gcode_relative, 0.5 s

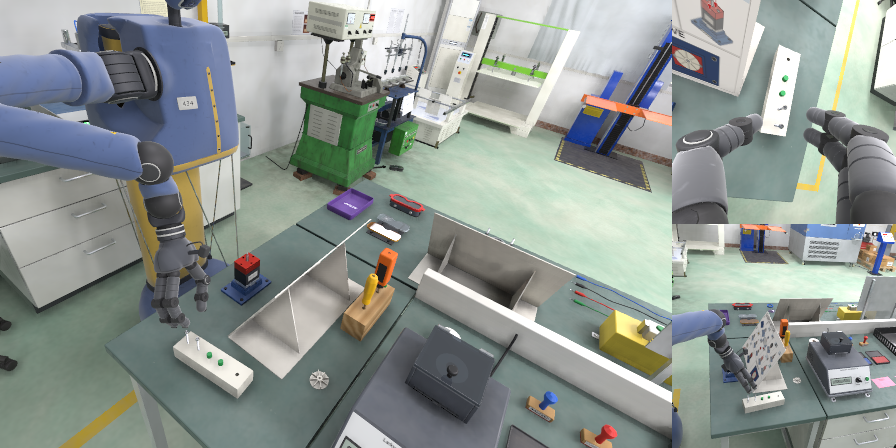R 700 -470 139, 48 -17 -86, 25 -91 32, 56, tips 0 -40 177, 15 39 178, -15 38 178. Base. Camera 1223 -786 826, -40 72 -57, 81 57 15

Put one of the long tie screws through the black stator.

G91 G1 X22.3 Y-11.1 Z-12.4 A4.8 B15.5 C0.4 S26.3
M100 (thumb) 0.0 16.5 0.0
M100 (index) 0.0 -15.3 0.0
M100 (middle) 0.0 -15.7 0.1
